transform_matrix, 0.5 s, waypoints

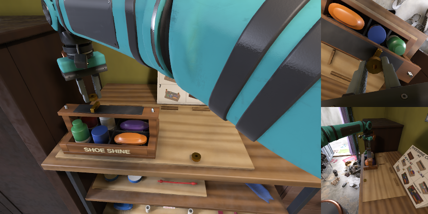R 420 727 997, 1 0 -100, -86 50 -1, 27. Camera 98 366 1245, 77 32 -55, 38 -92 -1
matrix: -0.503 -0.864 0.006 0.420 -0.864 0.503 -0.003 0.727 -0.001 -0.007 -1.000 0.997; gripper: 0.027

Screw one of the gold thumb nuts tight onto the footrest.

matrix: -0.554 -0.832 0.002 0.393 -0.832 0.554 -0.002 0.824 0.000 -0.003 -1.000 0.999; gripper: 0.000
